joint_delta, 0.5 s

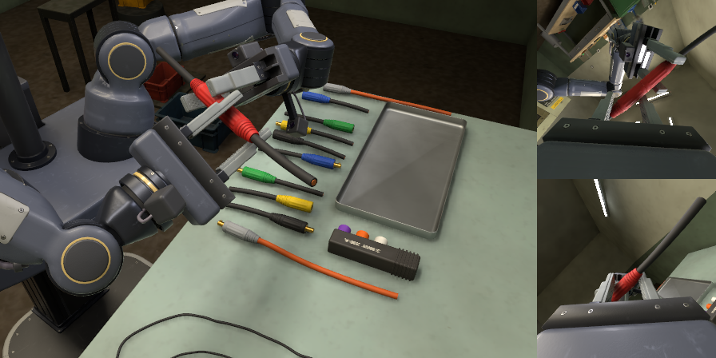R joints 7 33 14 103 93 70 -95, 502 12 334, 19 95 26, 73 4 -68, 42. L joints 53 66 88 104 17 46 50, 428 28 333, -10 -98 18, 77 4 64, 47. Torso joints 479. Camera 776 -342 640, -42 62 -66, 82 57 1

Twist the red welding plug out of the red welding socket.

R497501498495488497470499 L499490495501508494520496
